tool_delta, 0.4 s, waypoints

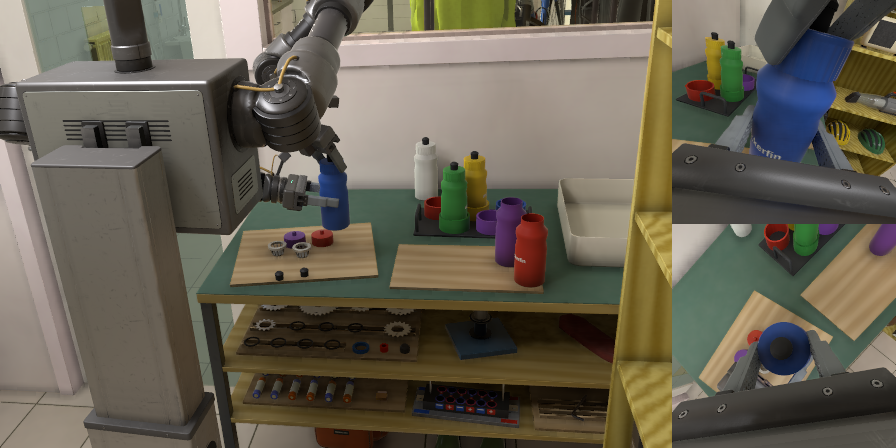R -48 558 1576, 37 85 38, 70 1 -71, 56. L -47 643 1576, 98 18 -5, -5 1 -100, 67. Base. Camera 830, -3 41 91, 100 7 0

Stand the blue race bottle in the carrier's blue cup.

R498497499499500500490 L500498497500500500495 B500500595
